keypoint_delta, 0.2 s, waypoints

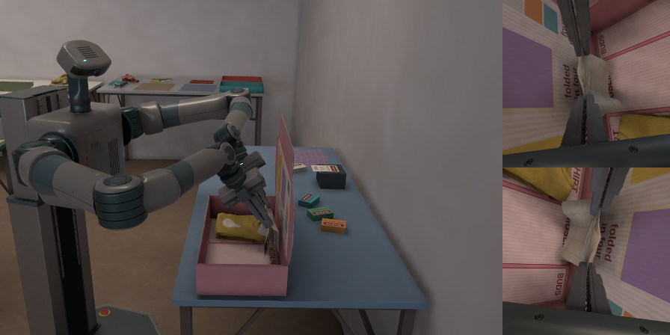R 63 602 1175, 54 83 14, 83 -55 4, 3. L 62 598 1282, 50 73 -46, -83 55 -4, 3. Base. Camera 752, 1 34 94, 100 -3 0

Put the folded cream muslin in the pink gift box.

R502520499506497501498502501 L502521500504496501497501501 B500500500
